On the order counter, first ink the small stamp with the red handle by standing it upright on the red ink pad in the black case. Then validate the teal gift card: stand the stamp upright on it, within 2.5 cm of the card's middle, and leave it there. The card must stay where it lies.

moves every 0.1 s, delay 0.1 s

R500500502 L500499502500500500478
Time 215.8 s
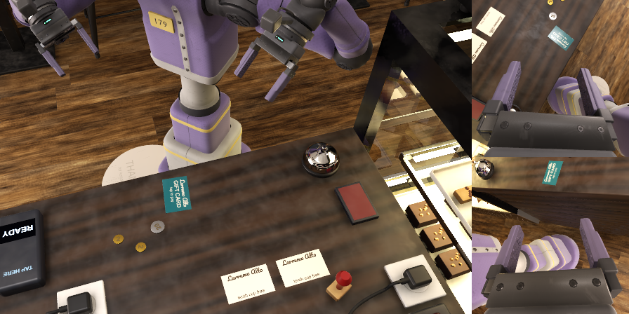C553 R423647418558559444421525444068e384662478 L507636391444567452433496574068e561649434

L502502501500499500500
L506507499499497500500
L514515495499494500500
R500499501 L523523491499490500500
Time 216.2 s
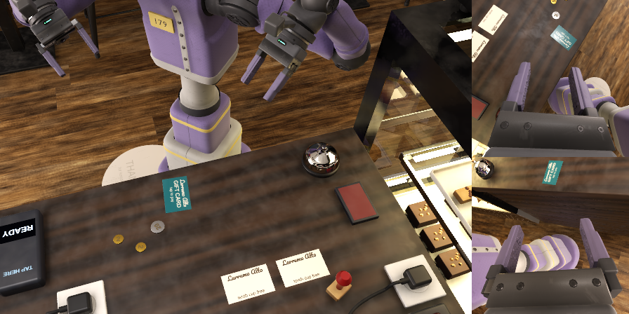C553 R423647418558559444421525445068e384662478 L509639390445567450430497571046e560651435

L530528486499488500500
L534530482499486499500
L535530478498485499500
L535528475498485499500
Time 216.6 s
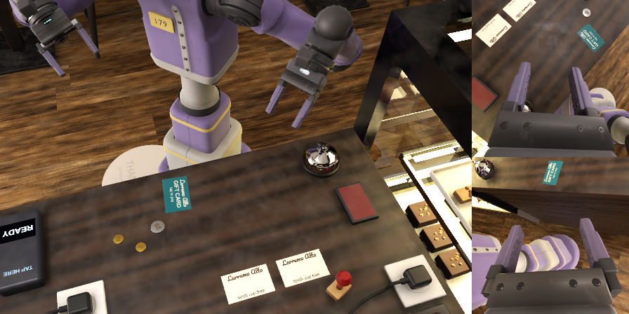C553 R423647418558559444421525445068e384662478 L523652382455566439418497557046e557661445

L535525471498485499500
L534522467498485499500
L531519464498485500500
L528517461498485500500
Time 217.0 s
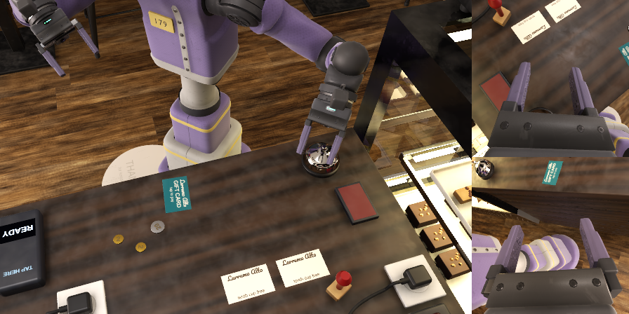C553 R423647418558559444421525445068e384662478 L538663368470564430408498538046e555665448

L525515458498485499500
L521514456498485499500
L516514456498485499500
L510515455498485499500
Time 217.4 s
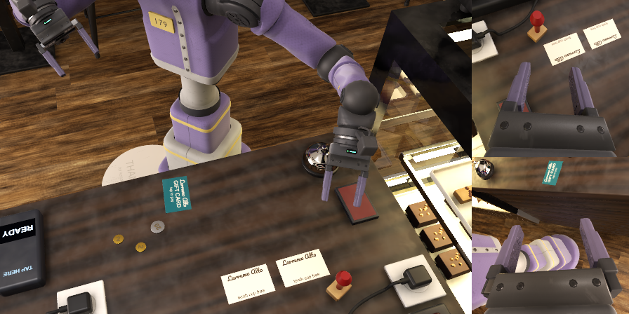C553 R423647418558559444421525445068e384662478 L548670349486563424402499518046e555663438

L503516458498488500500
L498516465498493500500
L496512476498496499500
L496508486e496494486
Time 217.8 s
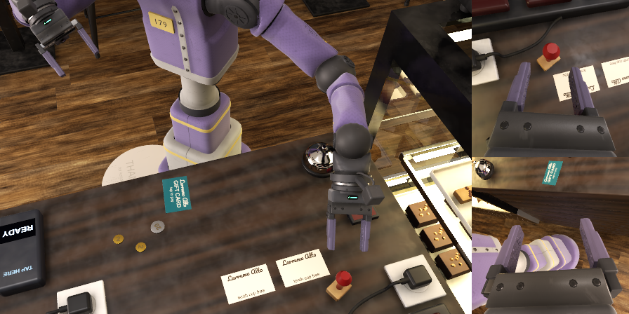C553 R423647417558559444421525445068e384662478 L549679332497562422400499504046e553659425

L497503494
L499500499
hold
hold
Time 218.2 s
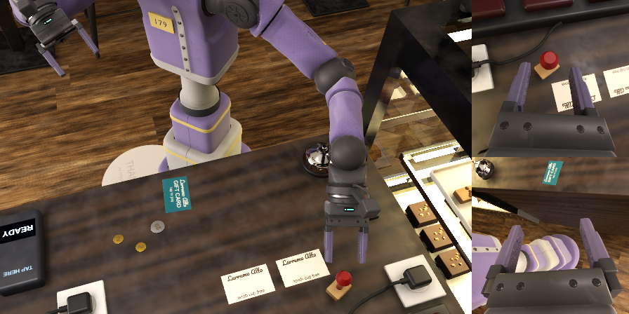C553 R423647418558559444421525445068e384662478 L548681329498561421400500503046e552658422

hold
hold
hold
L499497504
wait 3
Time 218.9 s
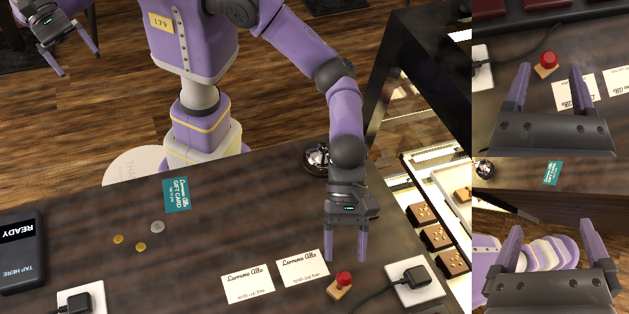C553 R423647418558559444421525445068e384662478 L548680329498561421400500503046e552658422

L500504499
L500510496
L500516494
L500521492
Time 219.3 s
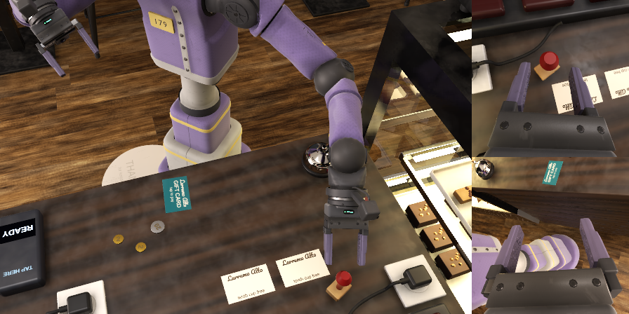C553 R423647418558559444421525445068e384662478 L548683328498561421400500503046e551658421

L500522491
L500519493
L500513496
L499508498
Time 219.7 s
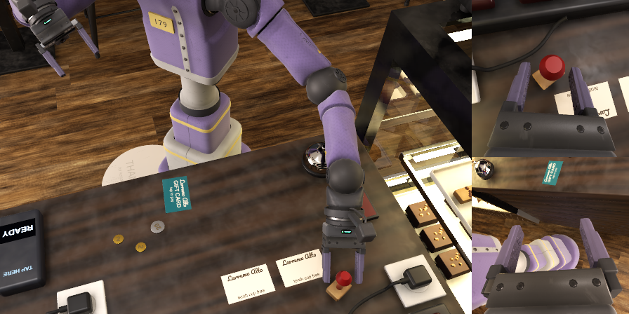C553 R423647417558559444421525445068e384662478 L548692323498561421400500503046e547660417

L499503500
hold
hold
L500499502500500500460
L500499502500500500460
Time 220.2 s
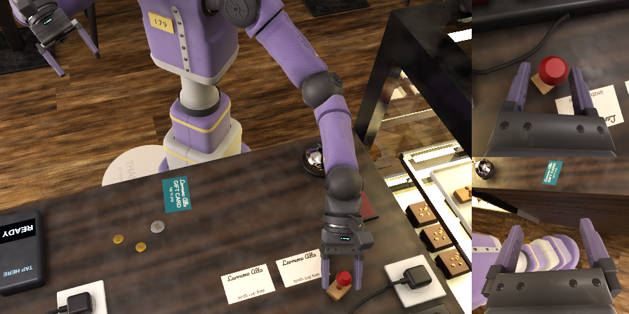C553 R423647418558559444421525445068e384662478 L548695322498561421400500503046e545661416

L499498502500500500460
L499498503500500500468
hold
hold
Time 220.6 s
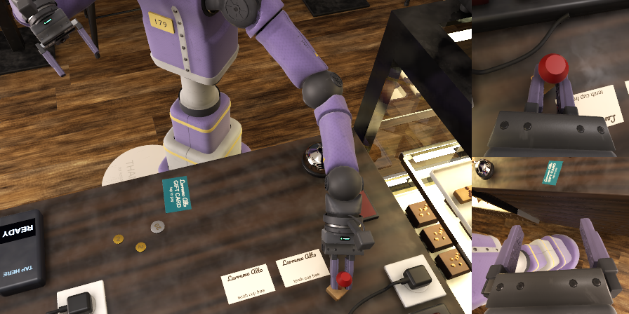C553 R423647418558559444421525445068e384662478 L548695322498562421400500503013e545661416

L500497502
L500492502
L501484505500499500500
L504473513500496500500
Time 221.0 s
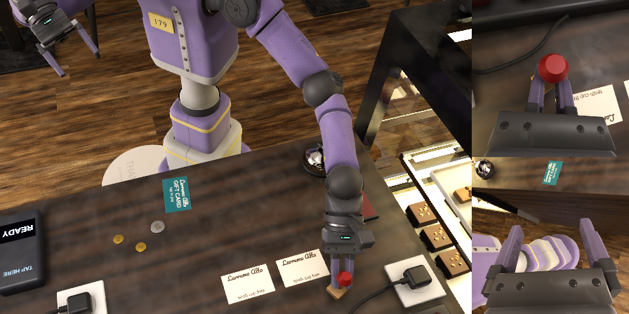C553 R423647418558559444421525445068e384662478 L548693322498562421400500503012e545661416

L507466523500493500500
L511468536500492500500e517500527
L514474545500491500500
L517484550500491500500
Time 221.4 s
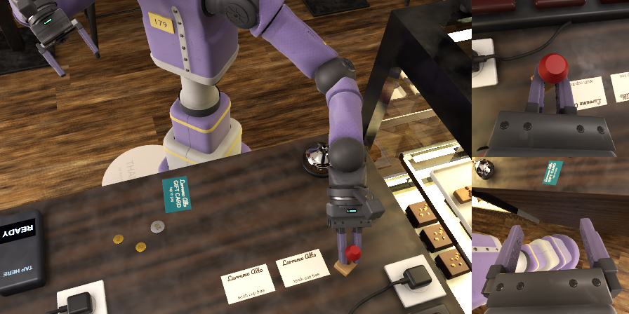C553 R423647418558559444421525444068e384662478 L551681331505562421400500494012e553659425

L519493552500491500500
L520502553500490500500
L519511551500490500500
L515520542500491500500
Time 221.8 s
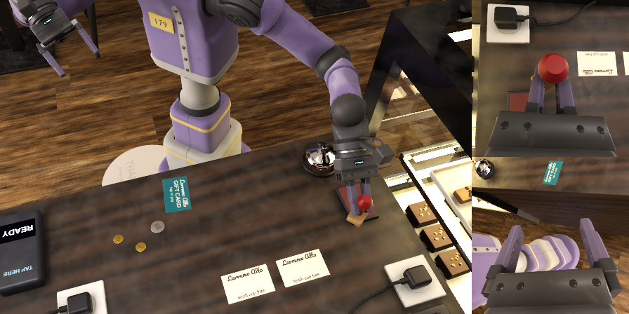C553 R423647418558559444421525444068e384662478 L559677354515561423402500480012e554666444

L511526531501493500500
L506523518501496500500
L502516508
L501508504
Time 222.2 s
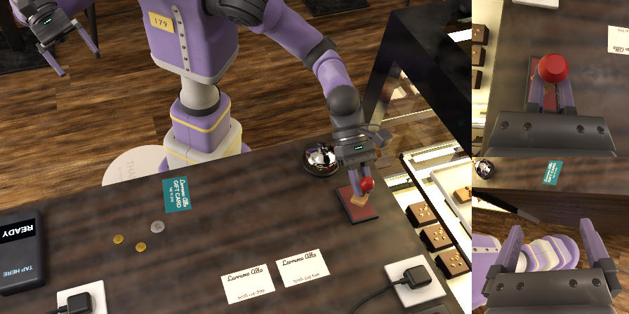C553 R423647418558559444421525445068e384662478 L564687367523562425404500470012e549672457

hold
hold
L499499501
hold
L500501501
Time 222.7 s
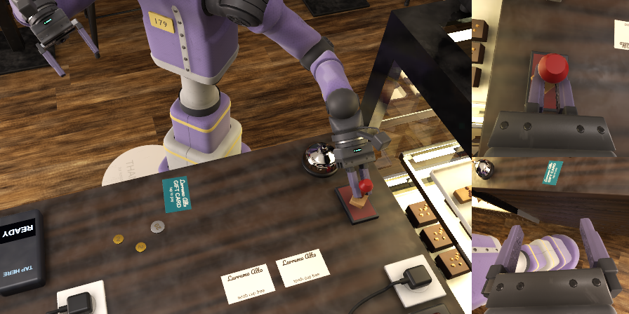C553 R423647418558559444421525445068e384662478 L564689368523562425405500470012e548672458

L500503501
L500503502
L499503502
L499504501
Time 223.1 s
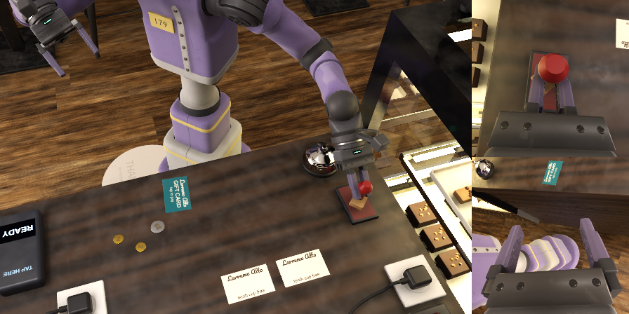C553 R423647418558559444421525445068e384662478 L564690368523562425405500470012e548673458

L500503501
L500502501
L500502502
hold
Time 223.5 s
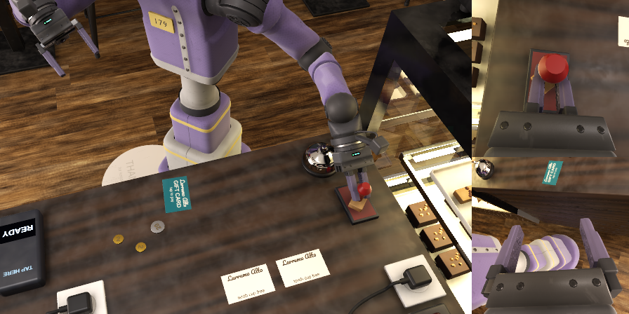C553 R423647418558559444421525445068e384662478 L564692367523561425405500470012e547673458

L500502501
hold
hold
L500499501500500500500
hold
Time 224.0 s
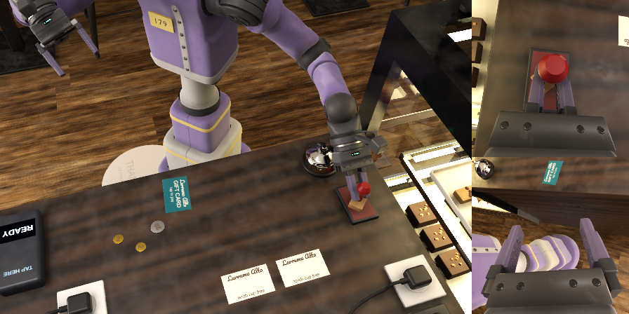C553 R423647418558559444421525445068e384662478 L564692368523561424405500470012e547673458

hold
hold
hold
L500500501500500500524
hold
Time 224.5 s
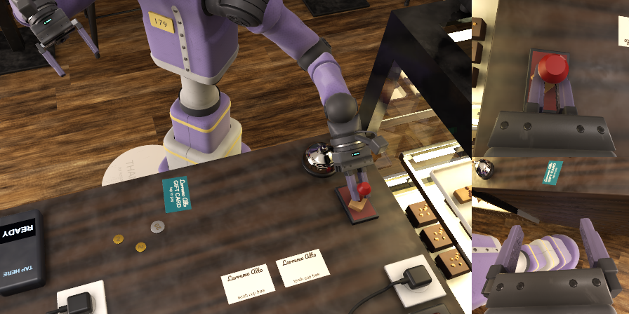C553 R423647418558559444421525445068e384662478 L564692368523561424405500470012e547673458

hold
L500499501
hold
hold
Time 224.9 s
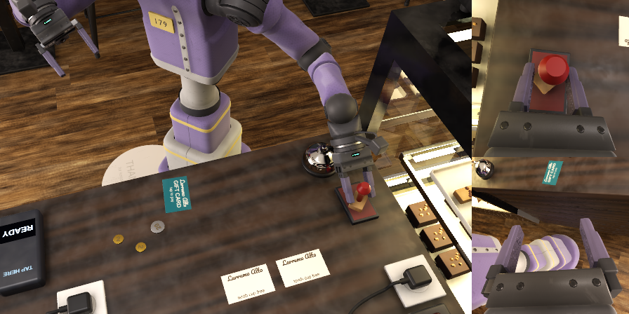C553 R423647418558559444421525445068e384662478 L564692367523561425405500470036e547673458

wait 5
L500500501
hold
hold
L500499501500500500464
hold
hold
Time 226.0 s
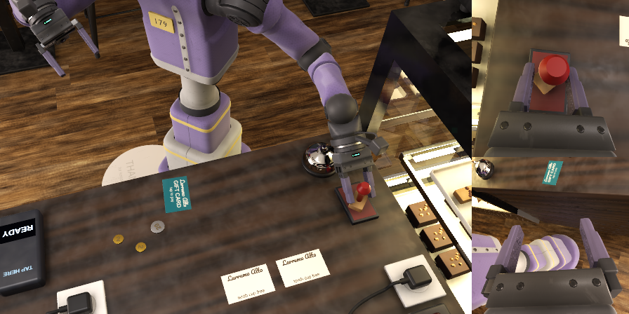C553 R423647418558559444421525445068e384662478 L564692367523561425405500470036e547673458

hold
hold
hold
hold
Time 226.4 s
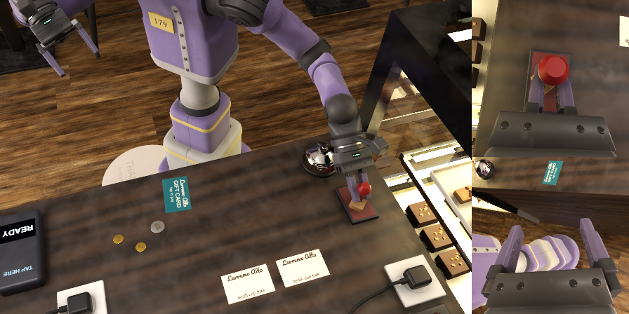C553 R423647418558559444421525445068e384662478 L564692367523561425405500470012e547673458

L498495502
L497490502
L491484502500503500500
L480477502500509500500
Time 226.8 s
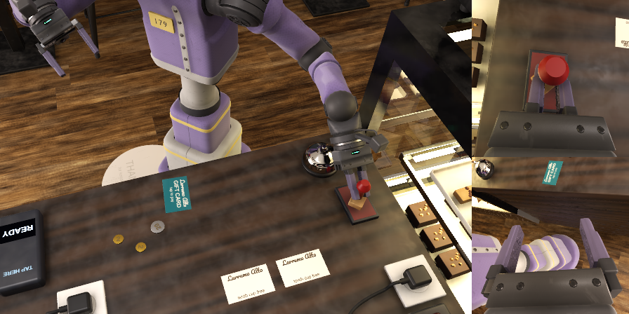C553 R423647418558559444421525445068e384662478 L563690368523561425404500471012e547673458

L470476502500514500500
L463479503500517500500
L459484503500518500500
L457487503500518500500
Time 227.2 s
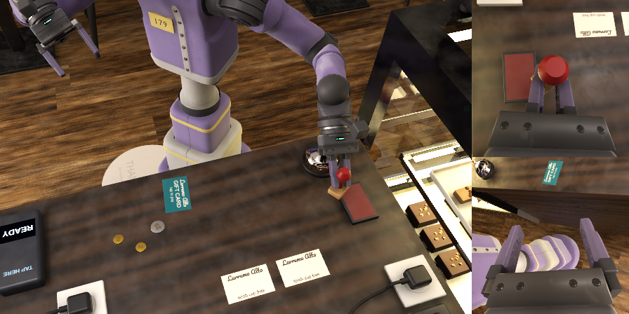C553 R423647418558559444421525445068e384662478 L550680368507562422400501491012e550670458

L456490504500519501500
L455492504500519501500e506493493
L454494504500518500500e506494490
L454495505499518500500e505496487
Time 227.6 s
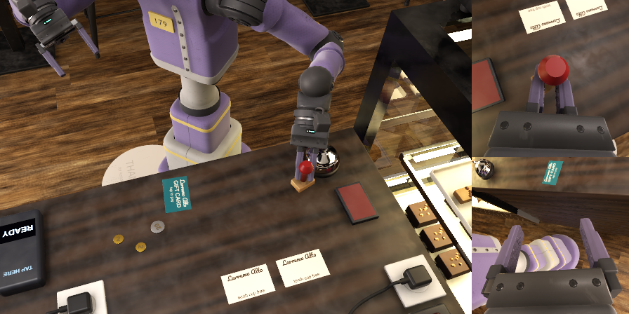C553 R423647418558559444421525445068e384662478 L531676369486562423402500518012e552667456

L455497505500519501500
L455498505500519501500
L455500505500519501500
L455501506500519500500
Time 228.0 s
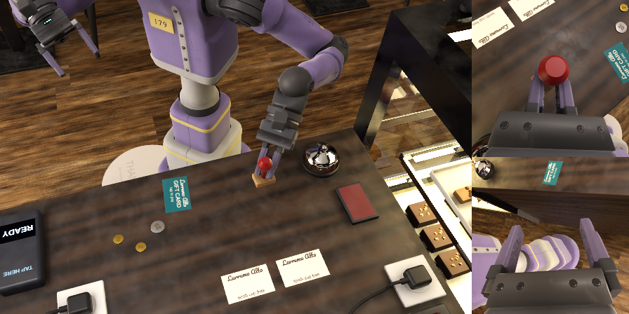C553 R423647418558559444421525445068e384662478 L511676371465562429410500544012e554666450

L455502506500518500500
L455504505500518501500
L456507506500519501500
L457508506500519500500
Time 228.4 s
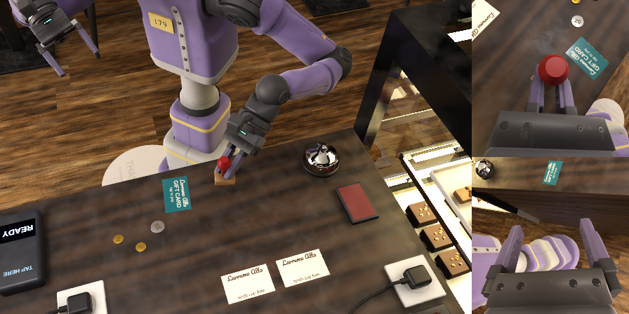C553 R423647418558559444421525445068e384662478 L491678372447562442426500567012e554664440

L459511506500518500500
L461515507499518501500
L466518506500516501500
L473521505500513500500
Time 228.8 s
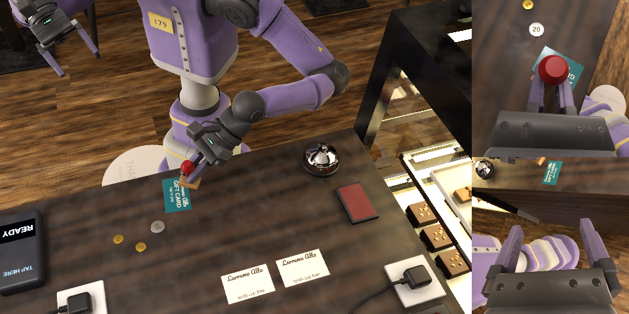C553 R423647418558559444421525445068e384662478 L473684374434562458446500584012e551664428

L482520504500508500500
L492516503
L498509502
hold
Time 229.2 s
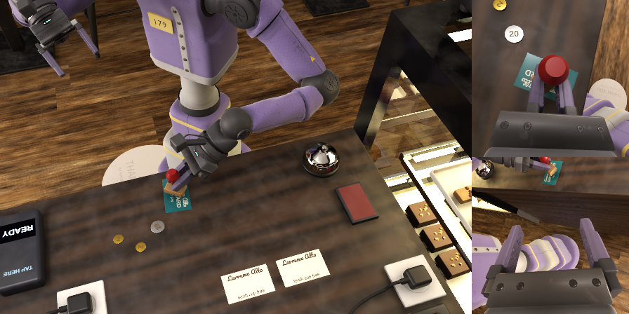C553 R423647418558559444421525445068e384662478 L467692375430562464455500589012e546667424

L500500501
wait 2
L500501501
L500503501
L501504501
